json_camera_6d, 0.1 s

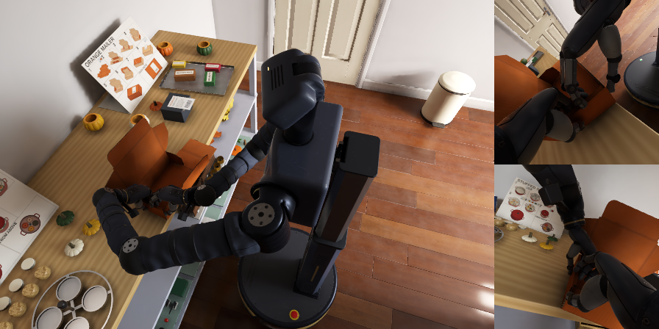R -320 166 1169, -46 59 67, -81 -59 -4, 38, tips 15 23 124, 23 81 125, 4 70 124, -13 72 121, -28 75 109. L -383 159 1213, 3 58 81, -54 69 -48, 3, tips 16 -36 123, 22 -55 125, 3 -54 124, -12 -53 120, -27 -52 109. Base. Camera 1951, -3 -59 -81
{"right": {"position": [-0.320, 0.166, 1.169], "rotation": [-0.366, 0.557, -0.745, -0.807, -0.589, -0.044], "gripper": 0.038, "thumb": [0.015, 0.023, 0.124], "index": [0.023, 0.081, 0.125], "middle": [0.004, 0.070, 0.124], "ring": [-0.013, 0.072, 0.121], "little": [-0.028, 0.075, 0.109]}, "left": {"position": [-0.383, 0.159, 1.213], "rotation": [0.838, 0.427, -0.339, -0.544, 0.691, -0.476], "gripper": 0.003, "thumb": [0.016, -0.036, 0.123], "index": [0.022, -0.055, 0.125], "middle": [0.003, -0.054, 0.124], "ring": [-0.012, -0.053, 0.120], "little": [-0.027, -0.052, 0.109]}, "base": [0.000, 0.000, 0.000]}

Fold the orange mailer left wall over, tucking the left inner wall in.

{"right": {"position": [-0.318, 0.156, 1.157], "rotation": [-0.377, 0.556, -0.740, -0.811, -0.584, -0.026], "gripper": 0.029, "thumb": [0.015, 0.029, 0.123], "index": [0.021, 0.077, 0.125], "middle": [0.004, 0.071, 0.125], "ring": [-0.013, 0.072, 0.121], "little": [-0.027, 0.074, 0.109]}, "left": {"position": [-0.383, 0.160, 1.213], "rotation": [0.838, 0.426, -0.341, -0.545, 0.689, -0.477], "gripper": 0.000, "thumb": [0.019, -0.065, 0.110], "index": [0.019, -0.034, 0.114], "middle": [0.005, -0.045, 0.119], "ring": [-0.012, -0.052, 0.120], "little": [-0.027, -0.052, 0.109]}, "base": [0.000, 0.000, -0.001]}
